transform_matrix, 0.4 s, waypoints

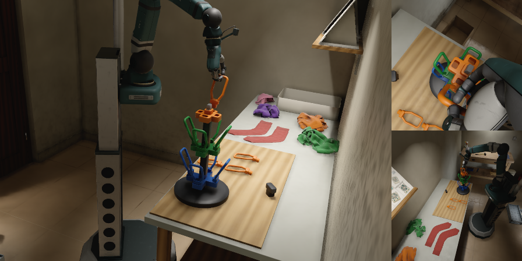R 382 -335 1352, 48 35 -81, -45 -69 -57, 0, tips 18 34 107, 19 54 108, 7 44 66. Base. Camera 64 -1761 1727, 14 91 -39, 99 -13 7
matrix: 0.758 -0.446 0.476 0.382 -0.629 -0.693 0.352 -0.335 0.172 -0.566 -0.806 1.352; gripper: 0.000; thumb: 0.018 0.034 0.107; index: 0.019 0.054 0.108; middle: 0.007 0.044 0.066
base: 0.000 0.000 0.000

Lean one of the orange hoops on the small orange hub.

matrix: 0.742 -0.464 0.484 0.373 -0.648 -0.681 0.340 -0.358 0.172 -0.566 -0.806 1.354; thumb: 0.018 0.037 0.106; index: 0.019 0.050 0.105
base: 0.000 0.000 0.001
